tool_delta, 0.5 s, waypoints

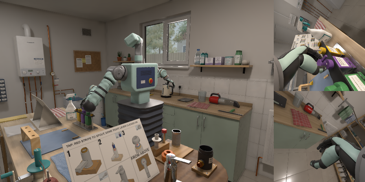R 380 281 1818, 0 100 0, 100 0 -1, 40, tips 12 13 104, 18 66 105, 3 66 105. L -477 398 1411, -18 95 -24, 84 2 -55, 17, tips 13 -25 104, 19 -55 105, 3 -55 106. Base. Camera 571, 0 17 99, 100 1 0

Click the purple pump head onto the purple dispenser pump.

R500500500500500500501t500500500i500500500m500500500 L498500495500500500485t501492498i499506498m500504498 B500500500
